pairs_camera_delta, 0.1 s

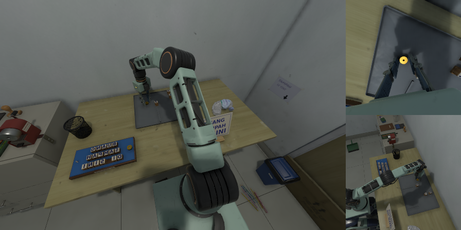R -195 -99 845, 0 65 76, 63 -59 50, 34. Base. Camera 604, 0 -65 -76

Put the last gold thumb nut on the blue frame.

position x=+0 y=+0 z=+0 grip=-33 | base forward=+0 left=+0 turn_left=+0.0
